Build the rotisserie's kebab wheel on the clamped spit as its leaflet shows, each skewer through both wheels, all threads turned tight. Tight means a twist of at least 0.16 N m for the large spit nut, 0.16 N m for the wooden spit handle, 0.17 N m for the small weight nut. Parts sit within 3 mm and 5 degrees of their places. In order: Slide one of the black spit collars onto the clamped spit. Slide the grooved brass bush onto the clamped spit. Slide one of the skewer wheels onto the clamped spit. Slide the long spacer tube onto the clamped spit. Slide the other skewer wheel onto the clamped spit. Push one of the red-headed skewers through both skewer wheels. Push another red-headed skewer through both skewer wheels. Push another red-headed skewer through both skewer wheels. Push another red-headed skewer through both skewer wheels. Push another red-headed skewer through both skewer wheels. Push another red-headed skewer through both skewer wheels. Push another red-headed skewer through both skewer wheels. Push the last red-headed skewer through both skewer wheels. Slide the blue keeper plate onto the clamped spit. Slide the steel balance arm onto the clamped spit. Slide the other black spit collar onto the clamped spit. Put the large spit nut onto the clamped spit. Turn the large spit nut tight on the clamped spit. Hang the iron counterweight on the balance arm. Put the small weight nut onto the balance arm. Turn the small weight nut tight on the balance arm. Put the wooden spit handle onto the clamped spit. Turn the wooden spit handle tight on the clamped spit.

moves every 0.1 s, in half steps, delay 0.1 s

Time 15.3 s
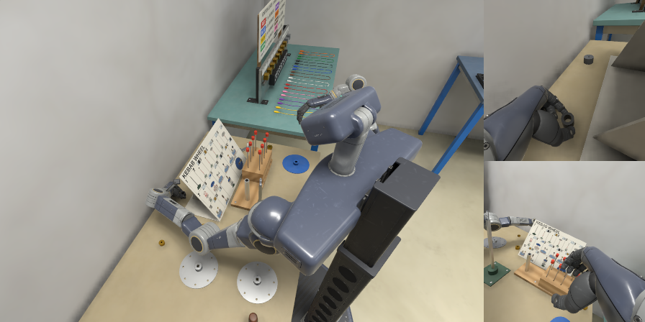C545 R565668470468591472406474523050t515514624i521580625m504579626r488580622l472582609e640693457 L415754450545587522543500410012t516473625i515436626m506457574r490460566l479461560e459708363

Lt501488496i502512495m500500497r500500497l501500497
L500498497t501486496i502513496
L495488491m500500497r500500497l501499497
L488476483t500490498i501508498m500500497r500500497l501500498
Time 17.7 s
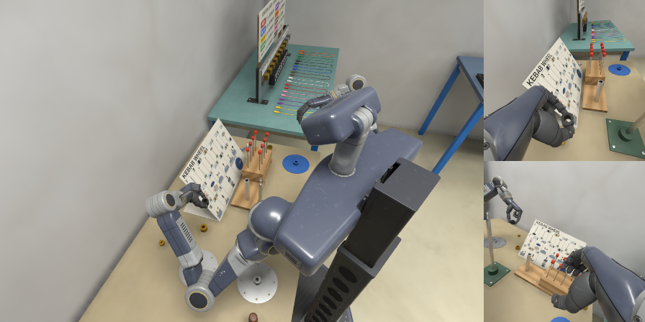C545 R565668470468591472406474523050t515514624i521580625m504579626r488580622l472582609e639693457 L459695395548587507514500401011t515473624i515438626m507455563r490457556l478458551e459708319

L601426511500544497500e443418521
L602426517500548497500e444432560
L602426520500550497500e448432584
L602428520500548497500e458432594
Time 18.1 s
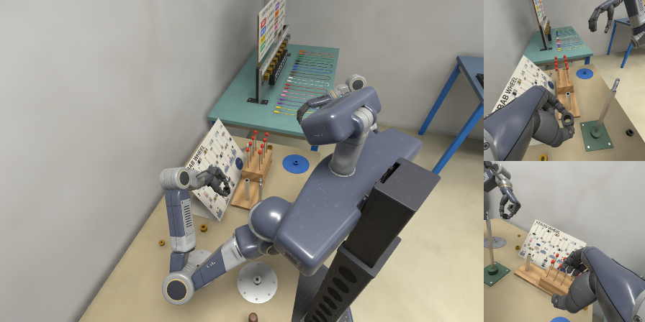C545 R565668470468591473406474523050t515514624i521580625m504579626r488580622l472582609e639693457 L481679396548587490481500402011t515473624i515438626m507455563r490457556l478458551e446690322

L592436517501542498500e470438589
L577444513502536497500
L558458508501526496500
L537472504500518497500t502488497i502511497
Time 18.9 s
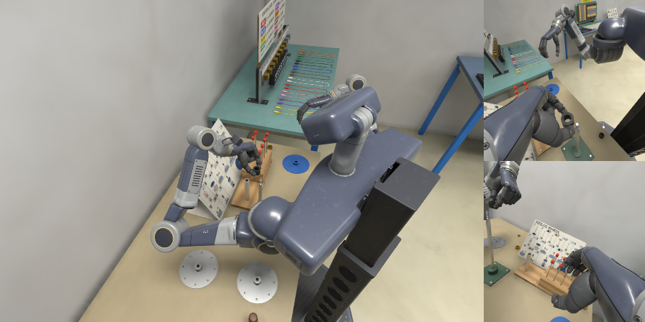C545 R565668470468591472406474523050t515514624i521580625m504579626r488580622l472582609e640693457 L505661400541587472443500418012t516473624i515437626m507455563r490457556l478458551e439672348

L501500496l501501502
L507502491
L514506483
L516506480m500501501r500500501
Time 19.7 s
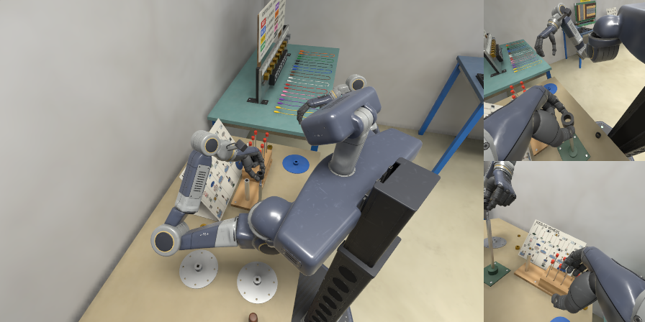C545 R565668470468591472406474523050t515514624i521580625m504579626r488580622l472582609e639693457 L508663397541587472444500417011t516473624i515437625m507456565r490458559l479459553e439674346

L501526498
L500534497502500501500
L501540496e507530482
L500552497e510538477
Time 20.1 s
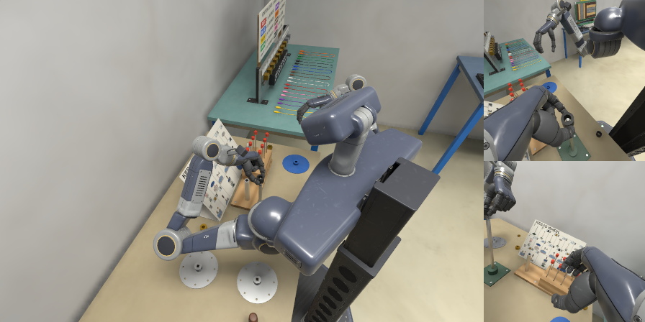C545 R565668470468591472406474523050t515514624i521580625m504579626r488580622l472582609e639693457 L508669397541587472444500417011t516473624i515437625m507456565r490458559l479459553e440680344

L500562497e516550477
L501578498t500493498i501507498e525564472
L500590497t500492498i501509498m500499500r500500499e535572466
L500596497t500493498i501507498e540574463
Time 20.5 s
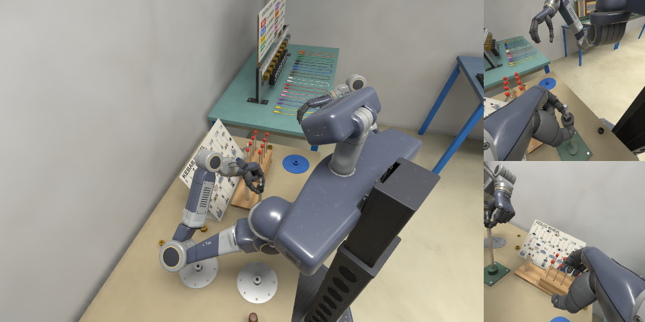C545 R565668470468591472406474523050t515514624i521580625m504579626r488580622l472582609e639693457 L508686397541587472443500418011t516473624i515437625m507456565r490458559l479459553e446695337

L500598497t500492498i501509498e546570462
L500598497t501491498i502510497m500500499r499499499l500499499e551566462
L500596497t501490498i502511497m500500498r499499498e554560461
L500596497t501488497i502513496l500499499e557554461
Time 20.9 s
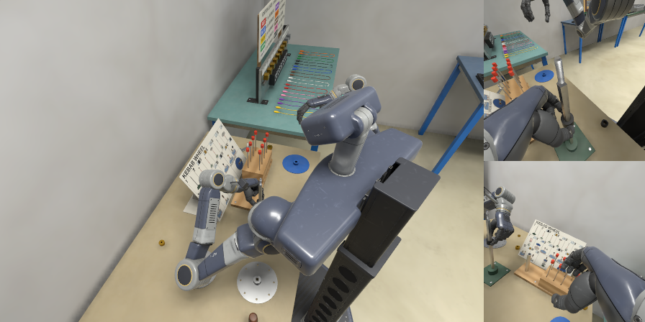C545 R565668470468591472406474523050t515514624i521580625m504579626r488580622l472582609e639693457 L508706397541587472443500418011t516472624i515437625m507456565r490458558l479459553e454707330

L500596497t501487497i502513496e559546465
L500596500l500500499e557540467
L500594500e552532470
L500580497
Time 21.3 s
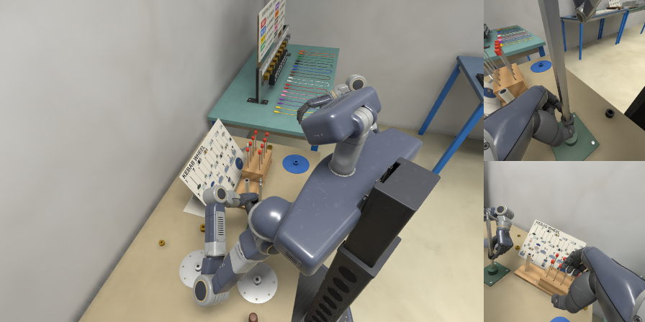C545 R565668470468591472406474523050t515514624i521580625m504579626r488580622l472582609e639693457 L508730397541587472443500418011t516472624i516437625m507456563r490457556l478458551e470719320

L500560497
L500542497
L500528497t501490497i501512497m500499499
L501518498t500494498i500508498
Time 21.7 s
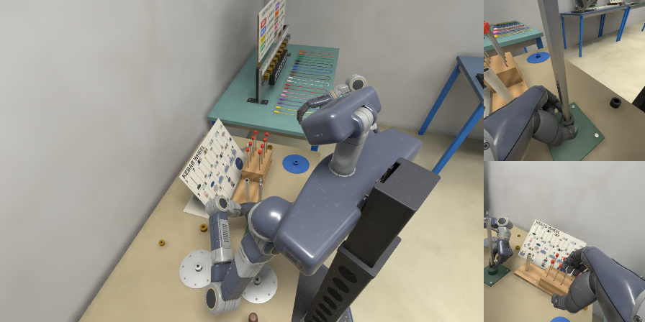C545 R565668470468591472406474523050t515514624i521580625m504579626r488580622l472582609e639693457 L508742397541587472443500418011t516472624i516437625m507456563r490457556l478458551e475722318

L498512499t500495499i500506499m500500501r500500501l501500501
Lm500501502
Lm500501503r500500502l501501502
Lt500493499i501508498
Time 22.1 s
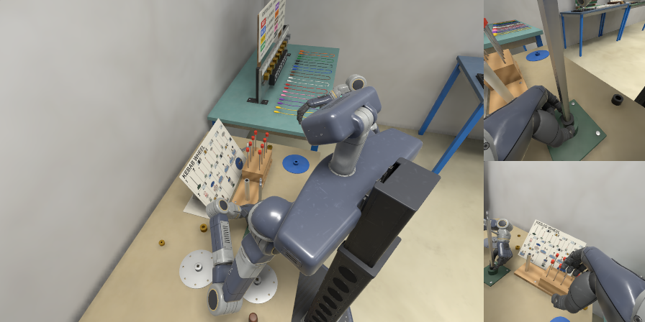C545 R565668470468591472406474523050t515514624i521580625m504579626r488580622l472582609e639693457 L508745397541587472443500418012t516473624i515437626m507456564r490457557l478459552e476722317

Lt500491498i501509497m499500500r501500500
Lt500493498i501508498m500500499r500500499l500499499
Lt500497499i500503499l500500499
L501498498t500501500i500499500m501500500r499500500
Lt500502500i500498500m500500501l500500501
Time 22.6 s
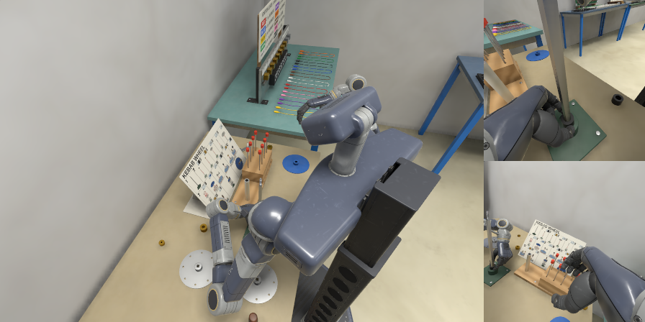C545 R565668470468591472406474523050t515514624i521580625m504579626r488580622l472582609e639693457 L508745397541587472444500417012t516473624i515436626m507456564r490458557l478459552e476722317

L498494499t500503500i500497500
L490478503t500504500i500496500
L481464505t500511500i500488500m500501503r500500502l501501502
L459460490500498500500t500513500i500486500m500501505l501501504
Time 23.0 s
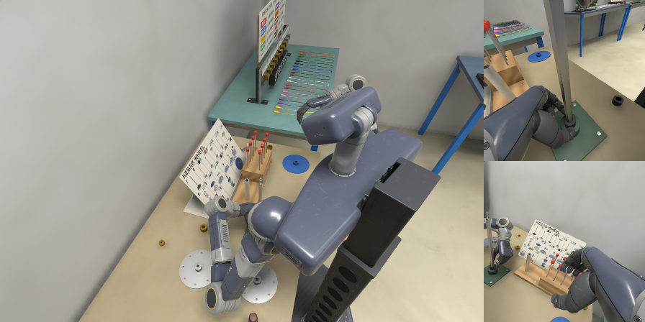C545 R565668470468591472406474523050t515514624i521580625m504579626r488580622l472582609e639693457 L506740397541587472443500417021t516478624i515430626m507456566r489458558l478459553e473721319

L438462471500496500500t499509500m499500506r501503504l500500503
L421476452500492500500m499500506r500501503l500500503
L408494442500486500500r500500503
L397504456500476497500r500499503e508484455
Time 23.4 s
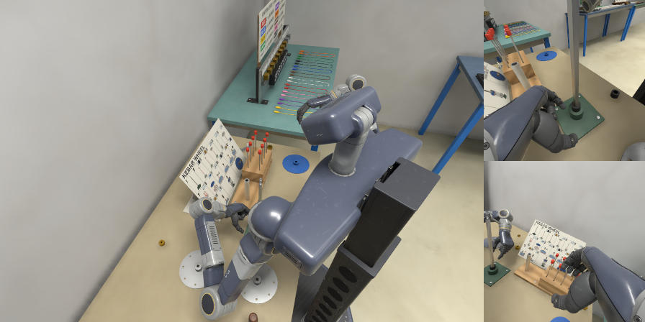C545 R565668470468591472406474523050t515514624i521580625m504579626r488580622l472582609e639693457 L492735390542587475448500415034t515487624i515419626m506457573r490459562l478460557e471718314

L390508481498466499500r500500502l500500501e497482472
L387512504499458502500r500500502e490486490
L388514518500454500500r500501501e487490500
L390514525500452500500r500501501l501501501
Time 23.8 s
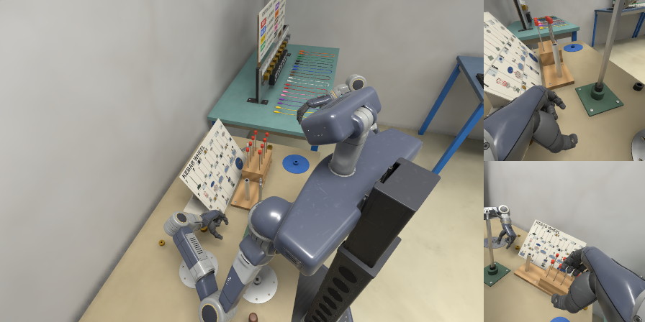C545 R565668470468591472406474523050t515514624i521580625m504579626r488580622l472582609e639693457 L468737388548587487473500404035t515488624i515419626m506457574r490459565l478460558e472715308

L394512530500452500500
L407512530499458502500
L423510526499464502500
L444508519499472502500
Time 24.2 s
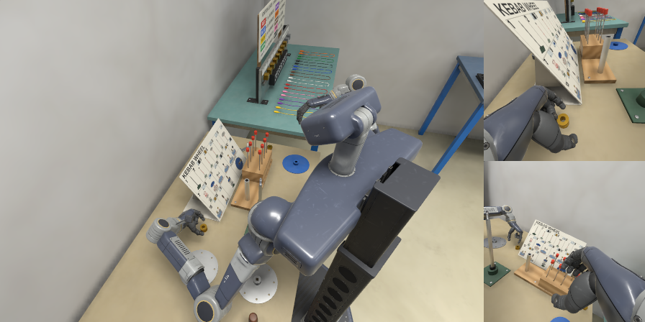C545 R565668470468591472406474523050t515514624i521580625m504579626r488580622l472582609e639693457 L446740395551586503506500400035t515488624i515419626m506457574r490460566l479461559e468713310

L464506513502480501500e492496504
L484502508502490501500
hold
hold
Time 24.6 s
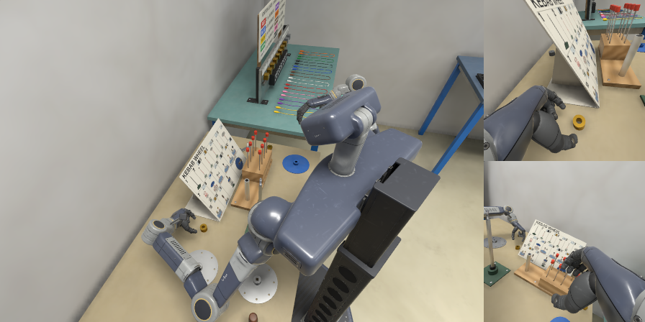C545 R565668470468591473406474523050t515514624i521580625m504579626r488580622l472582609e639693457 L439741398550586509518500402035t515488624i515419626m506457574r490460566l479461559e466713311

hold
L501500498
L501502498t500497500i500503500
L510516503
L521534509t501492499i501507499m500500498r500500498l500500499
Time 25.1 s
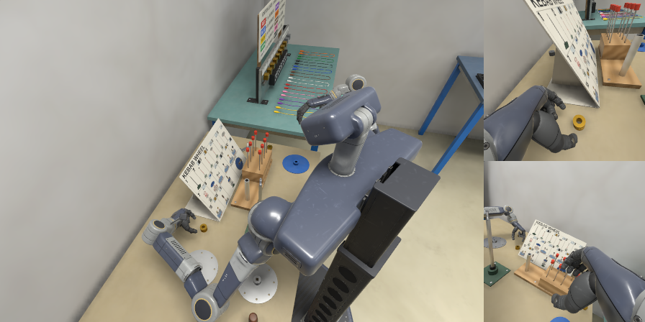C545 R565668470468591472406474523050t515514624i521580625m504579626r488580622l472582609e639693457 L439742398550586509518500402032t515486624i515421626m506457574r490460566l479461559e467713311

L527544511t500499500i500501500m500500501r500500501l500500501
L528546510t500495499i500506499m500499500r500500499l501500500
L523540506t500501500i500499500m500500501r500500501l500500501
L517530501
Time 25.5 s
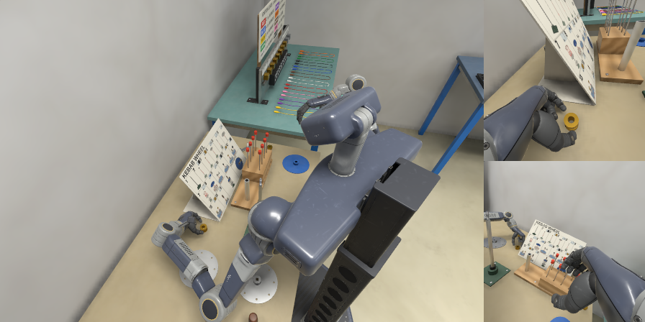C545 R565668470468591472406474523050t515514624i521580625m504579626r488580622l472582609e639693457 L445751401550586509518500402025t515481624i515426625m506457574r490460565l479461559e471717313

L510516500m500500501
hold
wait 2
Lt500495500i500504500
hold
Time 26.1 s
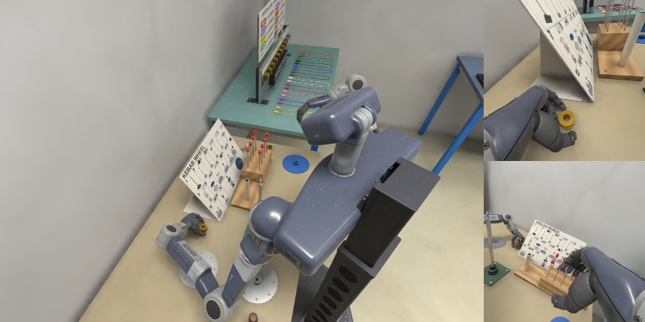C545 R565668470468591472406474523050t515514624i521580625m504579626r488580622l472582609e639693457 L446754401549586509518500402028t515483624i516423625m506457574r490460566l478461560e474720313

Li500504500
Lt499497500i499504500
Lt499497500i499504500
Lt500497500i500504500
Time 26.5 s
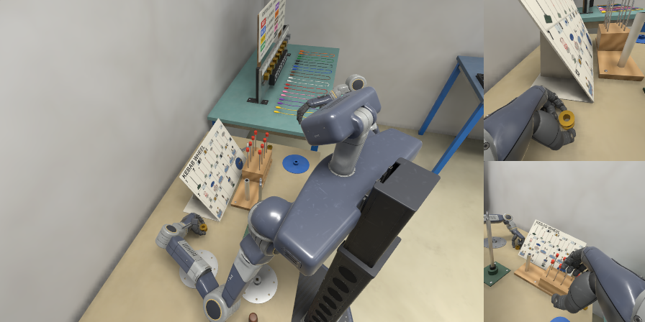C545 R565668470468591472406474523050t515514624i521580625m504579626r488580622l472582609e639693457 L446754401549586509518500402021t515478624i515428625m506457574r490460566l478461560e474720313

Lt500497500i500505500
Lt500497500
Lt500497500i500505500
Lt501500500i500502500
Lt501495499i501507498m500500499r500500499l501500499
Lt501490498i501511497m500500497r500500497l501500497
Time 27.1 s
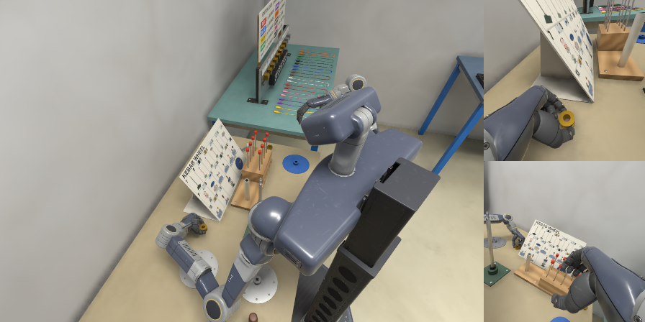C545 R565668470468591472406474523050t515514624i521580625m504579626r488580622l472582609e639693457 L446754401549586509518500402015t515475624i515433626m506457574r490460566l478461560e474720313

L501492498t501488497i502512497
L501478498t501487497m500500497r500500497l501500497
L502460494t501487497i502512497m500500497r500500497l501499498e487486490
L507440491500502500500m500500497l501499498e483480486
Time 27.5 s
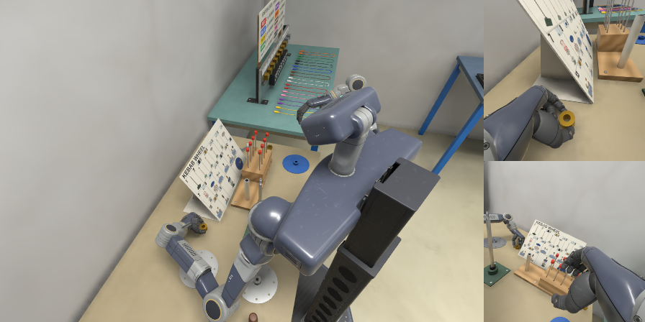C545 R565668470468591472406474523050t515514624i521580625m504579626r488580622l472582609e639693457 L446752401549586509518500402013t515473624i516434625m506456571r490460563l479461557e474719313

L517426478500508500500m500500497r500500497l500500498e487478482
L532420457502516501500e493480474
L546416445500522500500m500500497r500499497l500500498e497480469
L557412448500526500500e490476474
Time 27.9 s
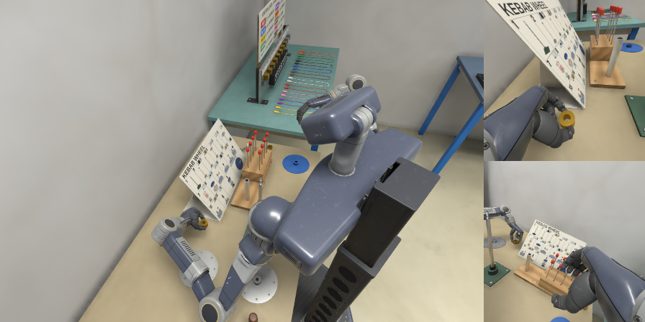C545 R565668470468591472406474523050t515514624i521580625m504579626r488580622l472582609e639693457 L450737396549587506512500401013t515473624i516434625m506456568r490460560l479460554e472715308

L561408462500528500500t502488497m500500497r500499498l500499498e481470482
L565406480500528497500e465466495
L565404498500528497500m500499498r500499499e451460510
L565404511498528499500e440456521
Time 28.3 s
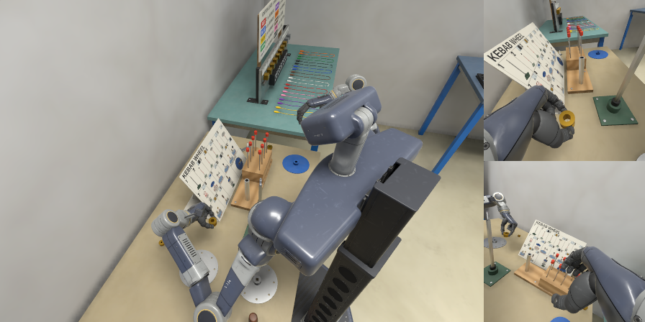C545 R565668470468591472406474523050t515514624i521580625m504579626r488580622l472582609e639693457 L465715387549587495490500400013t515473624i516434625m506456564r490459557l478459552e465707305

L566404517498526499500m500499499r499499499l500499499e434448534
L567404522501524498500e434442544
L566404527501524498500e434436557
L566406527500526497500r500499499e438430565
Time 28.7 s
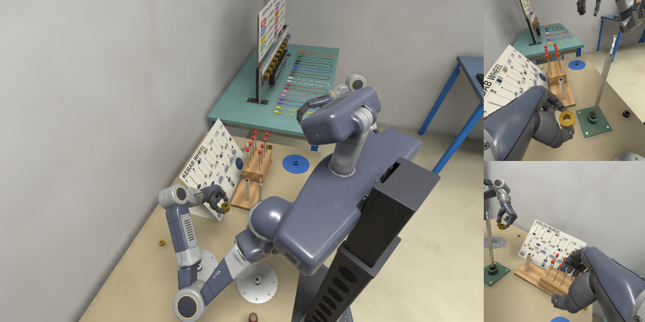C545 R565668470468591472406474523050t515514624i521580625m504579626r488580622l472582609e639693457 L477696390547587487473500404013t515473624i516434625m506455563r490458556l478458551e454697311

L566406527500526497500e444426573
L566406527501524498500e454424581
L562412524501522498500e465426579
L553424520501518498500e478432572
